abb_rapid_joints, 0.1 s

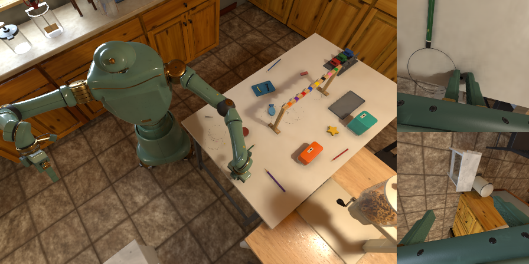R joints 135 70 -89 111 -126 114 -134, 511 -362 310, 48 -1 -87, 61 73 33, 110. L joints 83 44 -65 55 109 -110 -18, 622 427 13, 0 -1 -100, 88 48 0, 13. Torso joints 235. Base. Camera 923 227 1153, -47 5 -88, 22 97 -6
T_ROB_R: MoveAbsJ [134.6,70.3,-89.4,111.0,-125.9,114.2,-133.6], vmax, fine, tool0;
T_ROB_R: g_MoveTo 110.0;
T_ROB_L: MoveAbsJ [83.5,44.1,-65.4,54.9,108.7,-110.4,-17.6], vmax, fine, tool0;
T_ROB_L: g_MoveTo 13.0;
Set_torso [235.4];
Set_base [0.0,0.0,0.0];

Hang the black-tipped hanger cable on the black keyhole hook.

T_ROB_L: MoveAbsJ [83.4,44.1,-65.4,54.8,108.7,-110.4,-17.8], vmax, fine, tool0;
T_ROB_L: g_MoveTo 10.0;
Set_base [0.0,-0.1,0.0];
